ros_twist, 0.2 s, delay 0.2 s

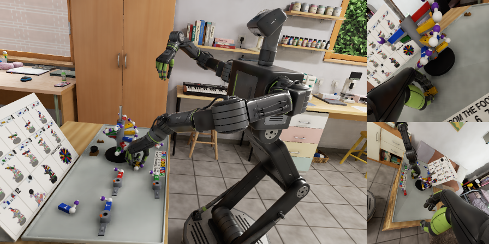R 359 -334 307, 0 0 -100, 71 70 0, 32, tips 15 23 124, 24 70 126, 6 70 125, -10 40 66, -21 39 60. L 541 25 21, 0 -1 -100, -95 31 0, 11, tips 15 -34 124, 24 -59 126, 6 -59 125, -10 -40 63, -21 -39 57. Base. Camera 667 835 547, -32 -87 -37, -95 30 11

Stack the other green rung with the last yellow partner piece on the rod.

right_twist: {linear: {x: 0.000, y: 0.000, z: 0.000}, angular: {x: 0.00, y: 0.00, z: 0.00}}
right_gripper: {position: 0.032}
right_thumb: {thumb_x: 0.000, thumb_y: 0.000, thumb_z: 0.000}
right_index: {index_x: 0.000, index_y: 0.000, index_z: 0.000}
right_middle: {middle_x: 0.000, middle_y: 0.000, middle_z: 0.000}
right_ring: {ring_x: 0.000, ring_y: 0.000, ring_z: 0.000}
right_little: {little_x: 0.000, little_y: 0.000, little_z: 0.000}
left_twist: {linear: {x: -0.001, y: 0.000, z: 0.013}, angular: {x: 0.00, y: 0.00, z: 0.00}}
left_gripper: {position: 0.000}
left_thumb: {thumb_x: 0.000, thumb_y: 0.000, thumb_z: 0.000}
left_index: {index_x: 0.000, index_y: 0.000, index_z: 0.000}
left_middle: {middle_x: 0.000, middle_y: 0.000, middle_z: 0.000}
left_ring: {ring_x: 0.000, ring_y: 0.000, ring_z: -0.012}
left_little: {little_x: -0.003, little_y: 0.005, little_z: -0.004}
cmd_vel: {linear: {x: 0.000, y: 0.000}, angular: {z: 0.00}}
